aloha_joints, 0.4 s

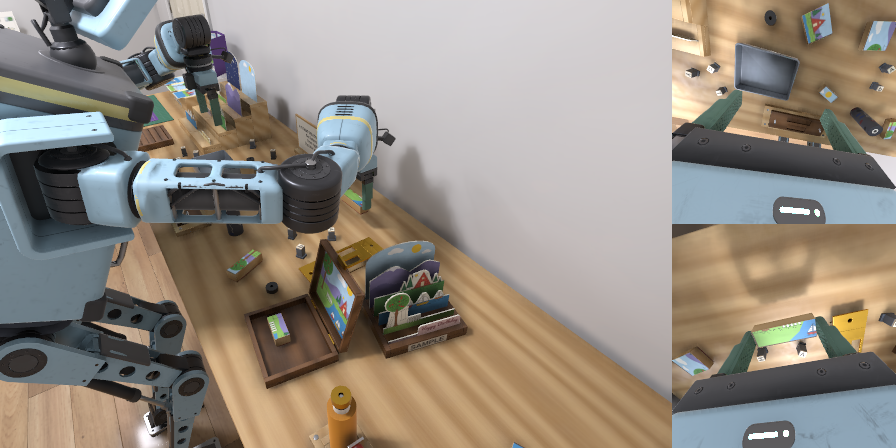R joints 111 35 -81 84 82 -93 48, 584 -213 81, 1 -1 -100, 0 -100 1, 82. L joints 107 45 -56 127 99 -115 81, 391 202 205, 0 0 -100, 0 -100 0, 110. Torso joints 383. Base. Camera 113 -894 605, 42 69 -59, 84 -54 -4
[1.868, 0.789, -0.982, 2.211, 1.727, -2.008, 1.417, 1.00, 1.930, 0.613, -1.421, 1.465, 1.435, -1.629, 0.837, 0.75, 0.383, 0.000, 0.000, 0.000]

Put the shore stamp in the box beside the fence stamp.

[2.199, 0.784, -1.096, 2.075, 1.962, -2.006, 1.406, 1.00, 1.981, 0.659, -1.372, 1.827, 1.529, -1.738, 1.246, 0.66, 0.388, 0.000, 0.000, 0.000]
